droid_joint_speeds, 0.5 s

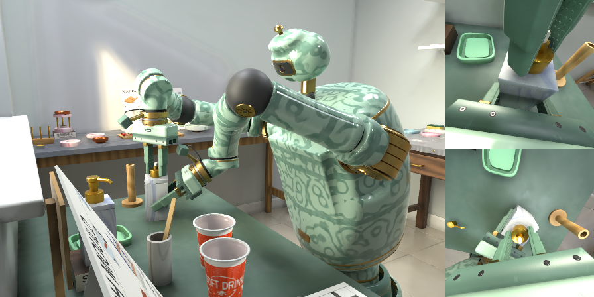R joints 119 17 -77 85 -135 135 160, 571 -59 926, 1 -1 -100, 63 -77 1, 32. L joints 138 -4 -122 114 -161 86 -78, 573 -60 842, 83 -15 -53, -18 -98 0, 58. Torso joints 127. Base. Camera 712 852 1171, -32 -92 -20, -94 33 0

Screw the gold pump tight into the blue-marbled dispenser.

[0.19, 0.03, -0.27, 0.00, 0.41, -0.33, -1.86, 0.61, 0.00, 0.00, 0.00, 0.00, 0.00, 0.00, 0.00, 0.57, 0.000, 0.000, 0.000, 0.000]
